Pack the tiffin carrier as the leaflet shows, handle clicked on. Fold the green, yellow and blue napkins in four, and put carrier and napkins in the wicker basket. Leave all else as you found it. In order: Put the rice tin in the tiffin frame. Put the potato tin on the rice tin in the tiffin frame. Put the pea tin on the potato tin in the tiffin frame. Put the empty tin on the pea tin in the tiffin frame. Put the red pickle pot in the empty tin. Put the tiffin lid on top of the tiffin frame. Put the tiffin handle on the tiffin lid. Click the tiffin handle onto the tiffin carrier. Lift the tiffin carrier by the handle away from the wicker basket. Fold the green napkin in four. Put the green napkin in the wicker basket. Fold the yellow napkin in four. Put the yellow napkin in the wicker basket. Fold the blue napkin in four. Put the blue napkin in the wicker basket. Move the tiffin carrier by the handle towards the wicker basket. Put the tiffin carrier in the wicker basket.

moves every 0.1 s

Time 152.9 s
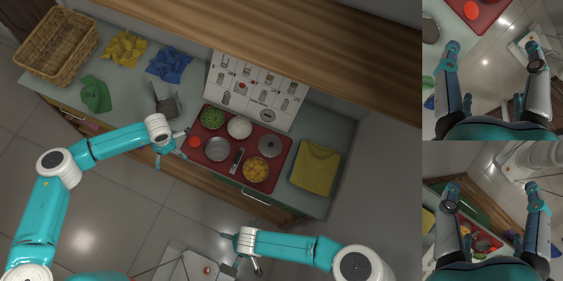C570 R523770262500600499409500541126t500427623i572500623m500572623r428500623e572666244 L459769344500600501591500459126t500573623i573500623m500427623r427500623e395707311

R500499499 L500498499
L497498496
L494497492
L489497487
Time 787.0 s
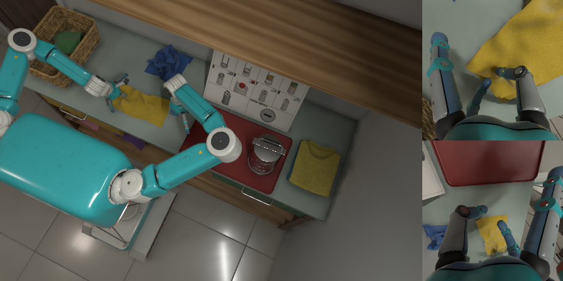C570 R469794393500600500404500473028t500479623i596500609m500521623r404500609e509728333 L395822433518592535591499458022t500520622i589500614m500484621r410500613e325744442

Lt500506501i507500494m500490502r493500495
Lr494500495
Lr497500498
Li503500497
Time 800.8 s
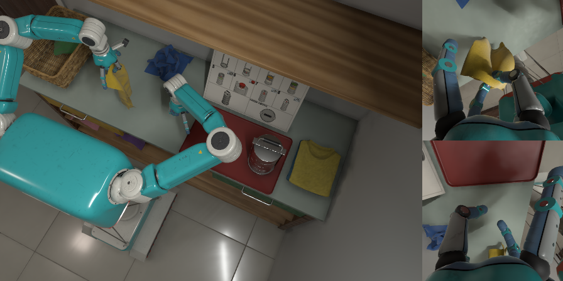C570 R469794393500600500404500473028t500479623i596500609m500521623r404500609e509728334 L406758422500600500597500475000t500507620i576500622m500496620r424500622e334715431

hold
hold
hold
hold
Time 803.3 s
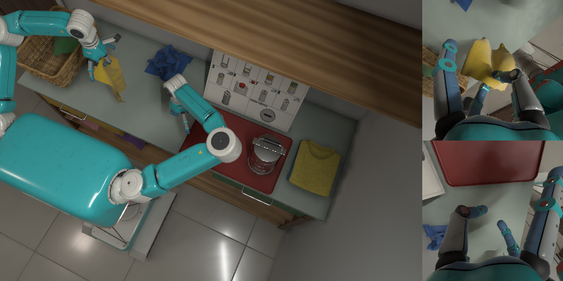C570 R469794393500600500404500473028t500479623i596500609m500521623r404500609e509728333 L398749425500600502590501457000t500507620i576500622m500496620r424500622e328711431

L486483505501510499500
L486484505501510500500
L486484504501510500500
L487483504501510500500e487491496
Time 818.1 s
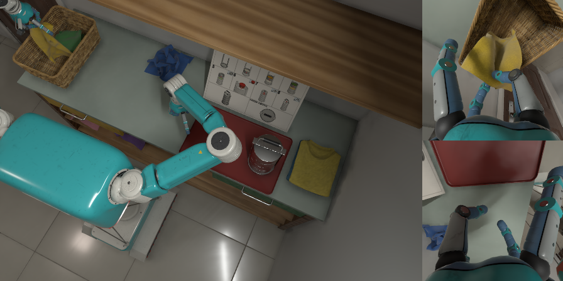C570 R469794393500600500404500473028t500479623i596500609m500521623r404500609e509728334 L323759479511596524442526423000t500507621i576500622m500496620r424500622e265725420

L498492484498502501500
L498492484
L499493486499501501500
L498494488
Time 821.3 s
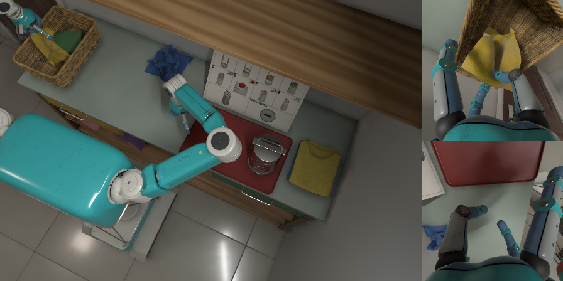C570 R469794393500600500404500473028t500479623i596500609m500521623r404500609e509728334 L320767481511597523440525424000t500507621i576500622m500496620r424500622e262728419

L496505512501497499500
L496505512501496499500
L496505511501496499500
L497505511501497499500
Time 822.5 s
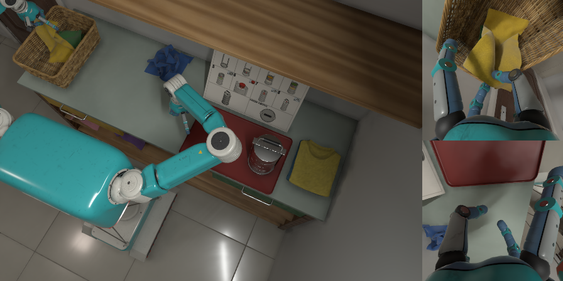C570 R469794393500600500404500473028t500479623i596500609m500521623r404500609e509728334 L317775497512596527453529416000t500507621i576500622m500496620r424500622e268731425

L500504512501497499500
L500505512501497499500
L500505512500497499500
L500504512500497499500
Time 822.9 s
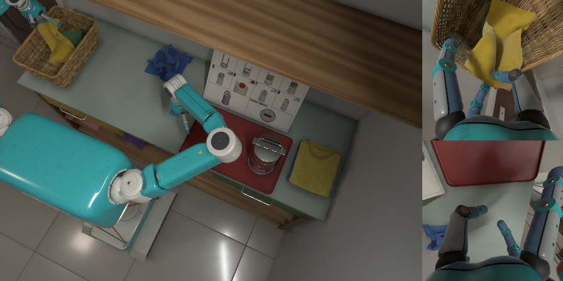C570 R469794393500600500404500473028t500479623i596500609m500521623r404500609e509728333 L318778503512595527458530414000t500507620i576500622m500496620r424500622e271732428

L501504512501497499500
L502504512501497499500
L502504511501497499500
L504504511501497498500
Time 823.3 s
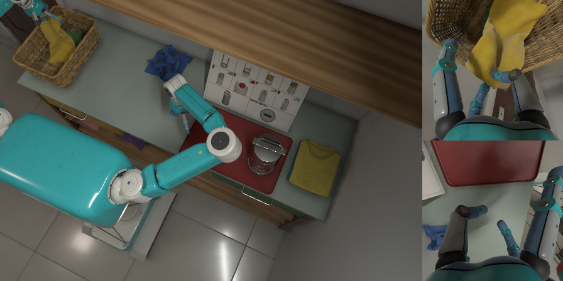C570 R469794393500600500404500473028t500479623i596500609m500521623r404500609e509728333 L319780508512595529462531413000t500507620i576500622m500497620r424500622e275734431

L505503511501497498500
L506503511501498499500
L506503510501498499500
L507504510501497499500
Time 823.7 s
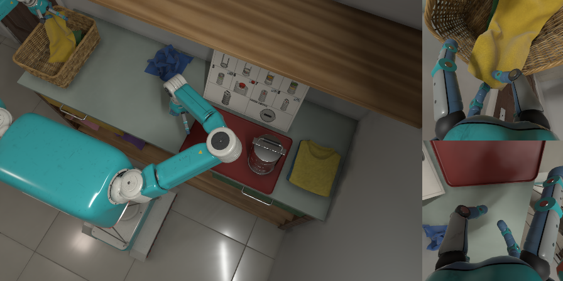C570 R469794393500600500404500473028t500479623i596500609m500521623r404500609e509728333 L322782513513594530466533412000t500507620i576500622m500497620r424500622e279736434

L507504510501497499500
L507504510501498499500
L507505509501498499500
L506506508501497498500
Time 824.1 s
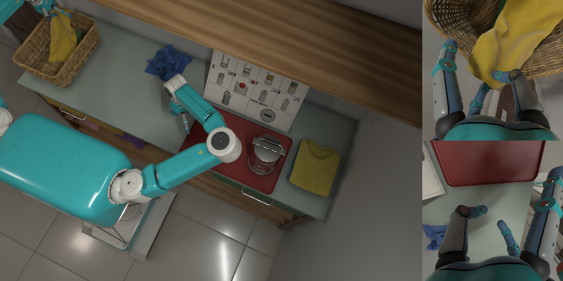C570 R469794393500600500404500473028t500479623i596500609m500521623r404500609e509728333 L325785518514594532470534411000t500507620i576500622m500497620r424500622e284738436

L506507507501497498500
L507507507501497498500
L507507506501497499500
L506507505501497499500
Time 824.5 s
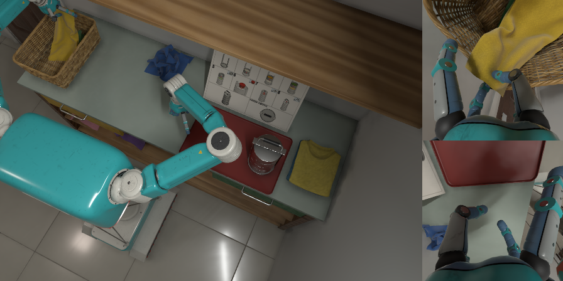C570 R469794393500600500404500473028t500479623i596500609m500521623r404500609e509728334 L328789521515593533475536410000t500507620i576500622m500497620r424500622e288740438

L505506503501498499500
L503504502501499499500
L502502501501499499500
hold
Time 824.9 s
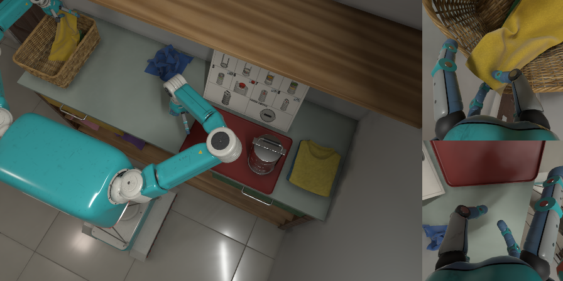C570 R469794393500600500404500473028t500479623i596500609m500521623r404500609e509728334 L329791522515593535477537410000t500507620i576500622m500497620r424500622e289742439

L500499500
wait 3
L501498499
L502497501501500499500
L503496502
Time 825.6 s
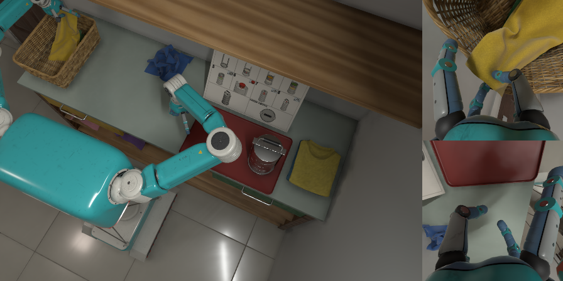C570 R469794393500600500404500473028t500479623i596500609m500521623r404500609e509728334 L330791523516592535477538410000t500507620i576500622m500497620r424500622e289742439

L504496503502500499500
L505496504503500499500
L505495504503500498500
L505495504503500498500
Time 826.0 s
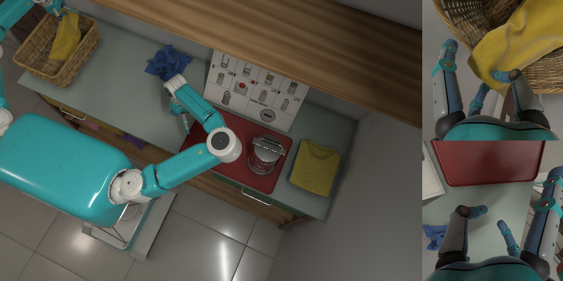C570 R469794393500600500404500473028t500479623i596500609m500521623r404500609e509728334 L332790525518591538478541412000t500507620i576500622m500497620r424500622e290742439

L505495504503500498500
L506495505504499498500
L506496505504499498500
L505496503503500499500
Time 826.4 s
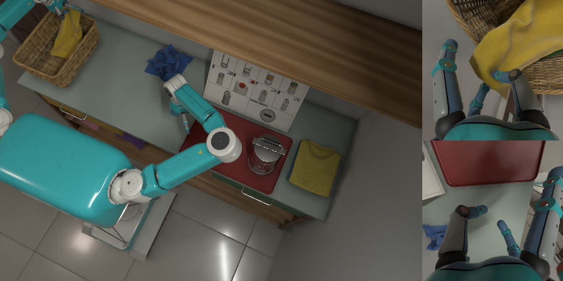C570 R469794393500600500404500473028t500479623i596500609m500521623r404500609e509728334 L335788527520588543480546414000t500507620i576500622m500497620r424500622e291742440

L503496503502500499500
L503497502
L502498501501500499500
hold
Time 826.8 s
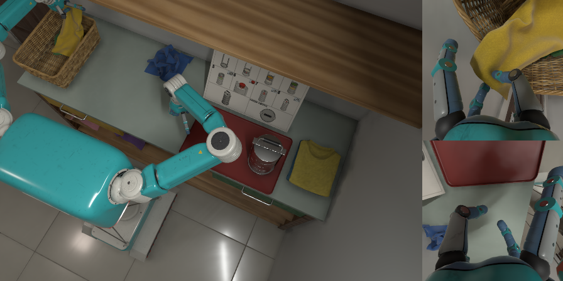C570 R469794393500600500404500473028t500479623i596500609m500521623r404500609e509728334 L336788528521587545480548415000t500507621i576500622m500497620r424500622e292743440

L499498499
hold
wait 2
L498500498
L497501497
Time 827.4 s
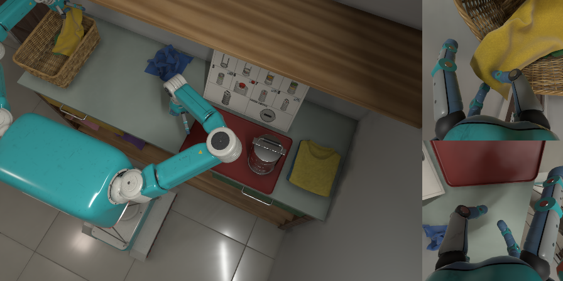C570 R469794393500600500404500473028t500479623i596500609m500521623r404500609e509728334 L336788528521587545481549415000t500507621i576500622m500497620r424500622e292743440

L495504496501501501500
L494505495
L493507493
L492507493
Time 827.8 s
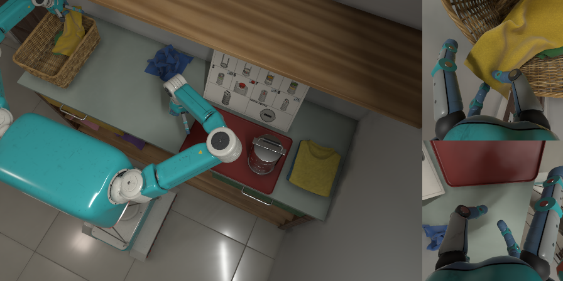C570 R469794393500600500404500473028t500479623i596500609m500521623r404500609e509728334 L334791526521587545479549415000t500507621i576500622m500497620r424500622e288743439

L492508493500501500500
L492507492
L493508492501501500500
L493508492
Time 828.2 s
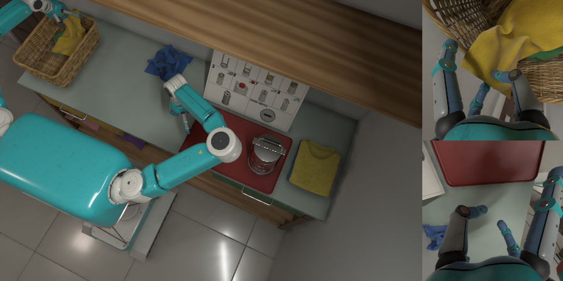C570 R469794393500600500404500473028t500479623i596500609m500521623r404500609e509728334 L331795524521586546478550416000t500507620i576500622m500497620r424500622e283744437

L494507491501501500500
L495506490502501500500
L495506489
L495505489501500499500
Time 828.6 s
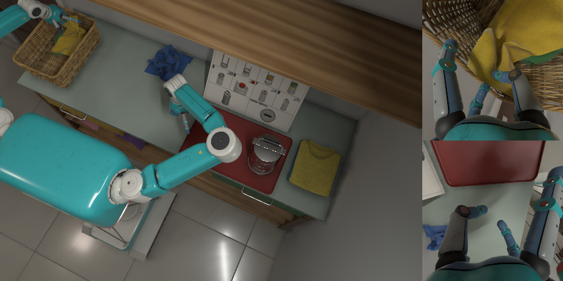C570 R469794393500600500404500473028t500479623i596500609m500521623r404500609e509728334 L328798520522585547477552417000t500507621i576500622m500497620r424500622e277744434

L495504488501500499500
L496503487502500499500e489494493
L496502487
L496502487502500499500
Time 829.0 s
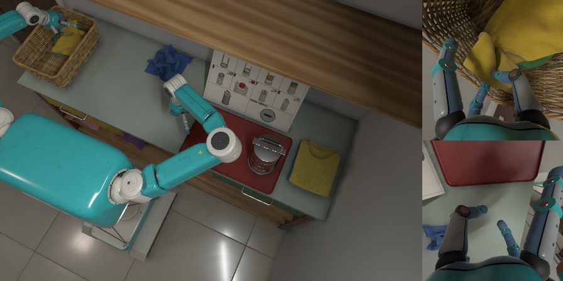C570 R469794393500600500404500473028t500479623i596500609m500521623r404500609e509728334 L327800515522584549478554419000t500507621i576500622m500497620r424500622e272742431

L495504488502500499500
L495505488502500499500
L497505488502501499500
L497506489502500499500
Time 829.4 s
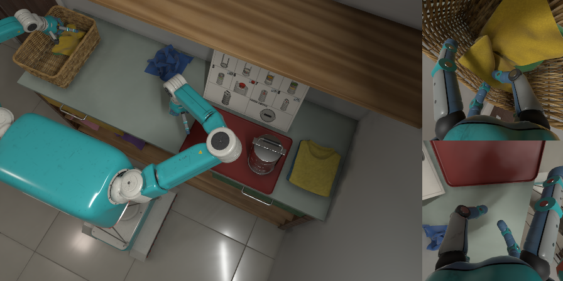C570 R469794393500600500404500473028t500479623i596500609m500521623r404500609e509728333 L325803510524582552478557420000t500507621i576500622m500497620r424500622e267742428

L497507489502500499500
L496508489502500499500
L497508490503500499500
L497508491503500499500
